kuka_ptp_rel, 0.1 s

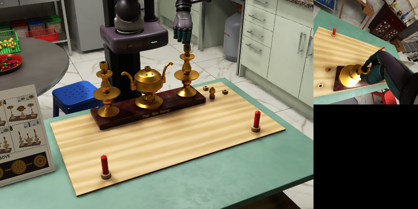R joints 28 10 66 126 -61 49 104, 414 130 261, 0 0 -100, 90 -44 0, 14, tips 14 26 125, 16 64 125, 6 45 69, -10 42 62, -21 40 56. Torso joints 729. Base. Camera 1680 -517 809, -80 32 -50, 38 92 -3

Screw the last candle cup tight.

GRIP(18.5)
SET_thumb({thumb_x -0.3, thumb_y -2.3, thumb_z -0.5})
SET_index({index_x -0.3, index_y 1.6, index_z 0.0})
